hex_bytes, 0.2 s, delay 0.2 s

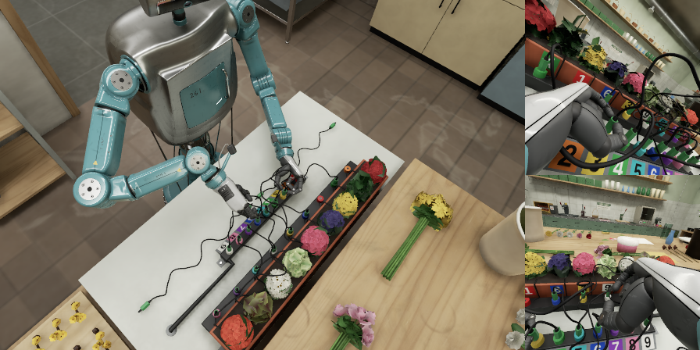R 23 917 417, 57 81 12, 34 -10 -94, 12, tips 17 28 106, 17 66 108, 7 44 74. L 129 1025 517, -44 22 -87, -89 1 45, 7, tips 20 -31 107, 18 -61 108, 6 -45 63. Base. Camera 1945, 5 87 50, 100 -5 0

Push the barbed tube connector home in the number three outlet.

800800800800800800E068008008008008008008008008008087FD803800800800E7B7EF8078008007F180180081484D800800800
